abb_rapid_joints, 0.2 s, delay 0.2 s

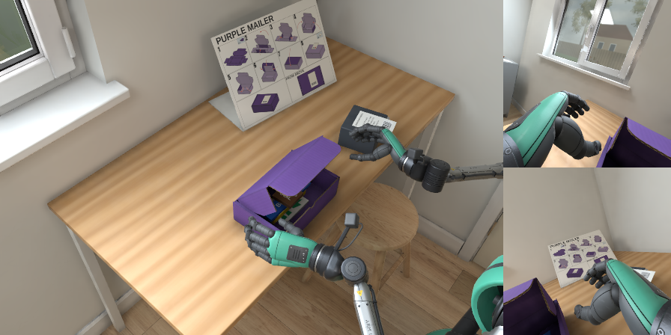R joints 44 36 -58 116 -30 -67 133, 600 -65 141, 77 48 -43, 63 -70 35, 49, tips 15 15 125, 21 79 126, 4 80 125, -12 78 122, -27 80 109. L joints 2 46 -8 130 -26 -54 125, 559 294 164, 87 -27 -41, -42 -84 -35, 61, tips 15 -9 124, 21 -86 126, 4 -85 126, -12 -85 122, -27 -86 109. Torso joints 190. Base. Camera 122 747 1014, 50 -46 -73, -67 -74 0
T_ROB_R: MoveAbsJ [43.6,36.0,-57.9,115.9,-30.0,-66.9,132.6], vmax, fine, tool0;
T_ROB_R: g_MoveTo 49.4;
T_ROB_R: Set_thumb [15.3,15.0,124.6];
T_ROB_R: Set_index [21.4,78.9,125.5];
T_ROB_R: Set_middle [3.8,80.0,125.2];
T_ROB_R: Set_ring [-12.3,78.1,121.6];
T_ROB_R: Set_little [-27.2,80.2,109.4];
T_ROB_L: MoveAbsJ [1.7,46.0,-7.9,130.2,-26.0,-54.2,125.5], vmax, fine, tool0;
T_ROB_L: g_MoveTo 61.4;
T_ROB_L: Set_thumb [15.4,-9.2,124.4];
T_ROB_L: Set_index [21.1,-85.9,125.6];
T_ROB_L: Set_middle [3.7,-85.4,125.6];
T_ROB_L: Set_ring [-12.2,-84.8,122.0];
T_ROB_L: Set_little [-26.6,-86.1,109.1];
Set_torso [189.8];
Set_base [0.0,0.0,0.0];

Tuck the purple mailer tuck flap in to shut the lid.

T_ROB_R: MoveAbsJ [53.1,40.8,-58.6,112.2,-8.9,-57.8,114.1], vmax, fine, tool0;
T_ROB_R: g_MoveTo 79.9;
T_ROB_R: Set_thumb [15.3,-0.4,124.6];
T_ROB_R: Set_index [21.4,94.0,125.5];
T_ROB_R: Set_middle [3.8,95.0,125.2];
T_ROB_R: Set_ring [-12.3,95.1,121.7];
T_ROB_R: Set_little [-27.3,94.7,107.4];
T_ROB_L: MoveAbsJ [13.5,55.7,-10.7,130.5,-6.9,-59.7,110.5], vmax, fine, tool0;
T_ROB_L: g_MoveTo 62.1;
T_ROB_L: Set_thumb [15.5,-8.9,124.4];
T_ROB_L: Set_index [21.1,-85.2,125.6];
T_ROB_L: Set_middle [3.7,-85.9,125.6];
T_ROB_L: Set_ring [-12.1,-85.4,121.9];
T_ROB_L: Set_little [-27.3,-87.7,109.1];
